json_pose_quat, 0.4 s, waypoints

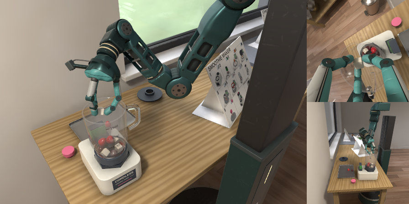R 211 409 303, -19 38 -90, 41 -80 -43, 25, tips 0 -20 153, 18 10 153, -19 11 153. Base. Camera -329 646 742, 62 -51 -59, -65 -76 -2
{"arm": {"position": [0.211, 0.409, 0.303], "rotation": [0.213, -0.948, -0.229, 0.050], "gripper": 0.025, "thumb": [0.000, -0.020, 0.153], "index": [0.018, 0.010, 0.153], "middle": [-0.019, 0.011, 0.153]}, "base": [0.000, 0.000, 0.000]}

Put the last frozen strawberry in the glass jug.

{"arm": {"position": [0.210, 0.409, 0.304], "gripper": 0.038, "thumb": [0.000, -0.027, 0.153], "index": [0.023, 0.014, 0.153], "middle": [-0.024, 0.014, 0.153]}}
